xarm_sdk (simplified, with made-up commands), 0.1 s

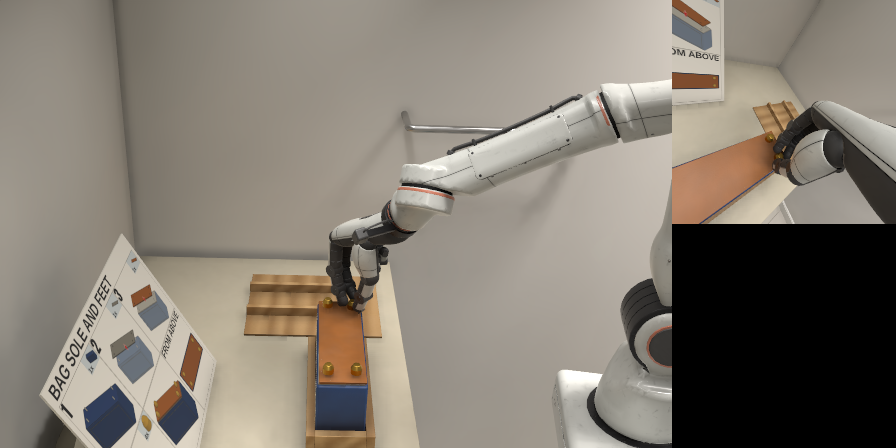R 553 -93 141, 0 -1 -100, 70 -71 1, 8, tips 21 52 177, 34 82 178, 9 80 178, -14 57 93, -30 55 85. Base. Camera 431 1058 862, 12 -89 -45, -99 -16 4
arm.set_servo_cartesian([553.0, -92.7, 141.3, 179.6, 0.1, 44.7])
arm.set_gripper_position(48)
arm.move_thumb(21.5, 52.1, 176.8)
arm.move_index(33.9, 82.0, 178.4)
arm.move_middle(8.8, 80.3, 178.2)
arm.move_ring(-13.9, 57.0, 93.4)
arm.move_little(-30.2, 55.5, 84.6)
base.move(0.0, 0.0, 0.0)

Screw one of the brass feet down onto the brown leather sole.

arm.set_servo_cartesian([554.6, -93.1, 138.0, 179.6, -0.3, 28.9])
arm.set_gripper_position(0)
arm.move_thumb(21.4, 57.9, 174.6)
arm.move_index(33.2, 74.5, 176.6)
arm.move_middle(8.8, 79.6, 177.0)
arm.move_ring(-13.9, 57.0, 91.3)
arm.move_little(-30.2, 55.5, 82.6)
base.move(-0.2, 0.0, 0.0)
